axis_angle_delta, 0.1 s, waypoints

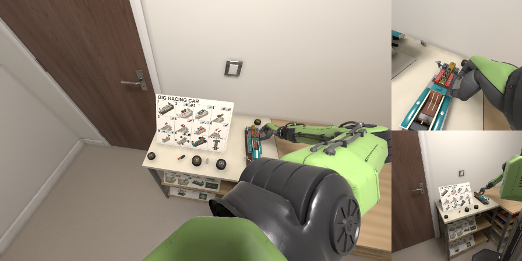R 266 -657 68, 23 21 -95, 68 -73 0, 14, tips 15 27 124, 15 67 125, 6 45 63, -11 43 55. Base. Head -38 52. Camera 109 -46 763, 49 -38 -79, -61 -79 0

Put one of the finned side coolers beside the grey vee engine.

position: 0.1 -0.1 -0.1; rotation: -0.16 0.54 0.83 0.5; gripper: 0.0; thumb: 0.5 3.9 -1.8; index: 0.8 -3.9 -2.0; middle: 0.0 0.0 0.1; ring: 0.0 0.0 0.0
base: 0.0 0.0 0.0
head: 0.3 0.0
